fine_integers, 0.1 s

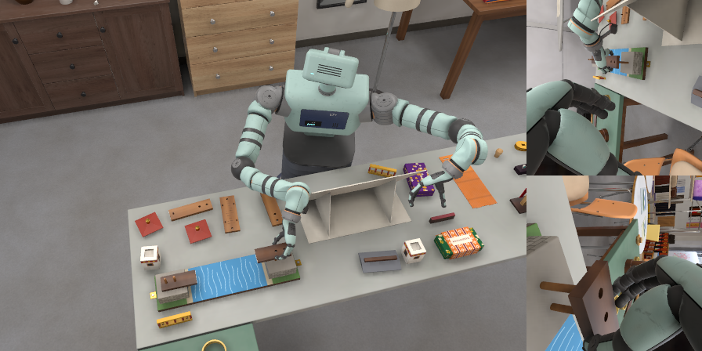R 701 -136 127, 25 -56 -79, 93 35 4, 44, tips 13 12 104, 18 69 105, 3 67 105. L 606 318 334, 53 4 -85, 1 100 6, 81, tips 12 9 104, 18 -87 104, 4 -88 105. Base. Camera 1451 -109 1445, -63 -6 -78, -10 99 0
70144,-13550,12702,14622,20823,-4483,4354,1285,1196,10433,1780,6937,10533,336,6683,10509,60628,31845,33398,397,25828,673,8060,1232,878,10363,1800,-8732,10446,376,-8780,10533,0,0,0

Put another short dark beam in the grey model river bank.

70159,-13525,12238,14632,20847,-4462,2836,1384,2594,10232,1720,5848,10434,368,6371,10441,60624,31828,33403,399,25830,683,8060,1237,889,10360,1810,-8806,10456,382,-8801,10531,3,-7,-3
